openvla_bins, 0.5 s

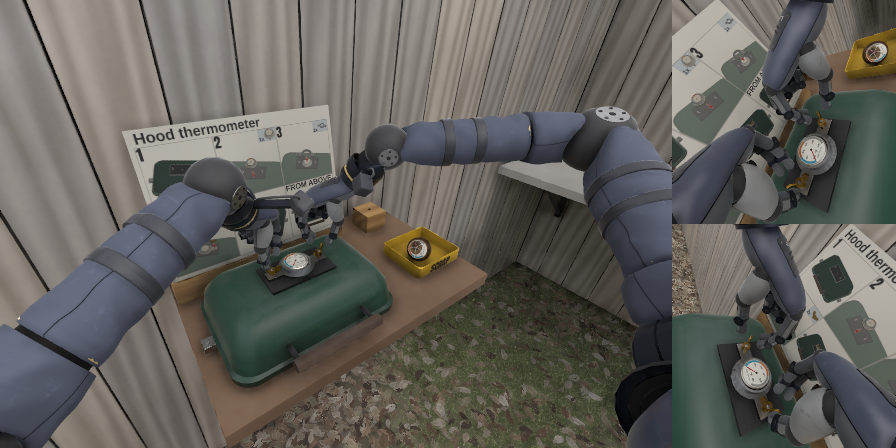R -32 26 636, -5 84 54, -97 -18 18, 21, tips 15 29 125, 24 65 126, 6 65 126, -10 41 64, -21 39 59. L -123 59 582, -1 82 57, -10 56 -82, 22, tips 15 -28 125, 24 -66 125, 6 -65 125, -10 -40 65, -22 -39 59. Camera 486, 2 -85 -53

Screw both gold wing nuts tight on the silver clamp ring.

143 116 123 145 110 183 56 128 128 128 128 128 128 128 128 128 128 128 129 128 128 128 122 124 109 186 119 119 58 128 128 128 128 128 128 128 128 128 128 128 128 128 128 128
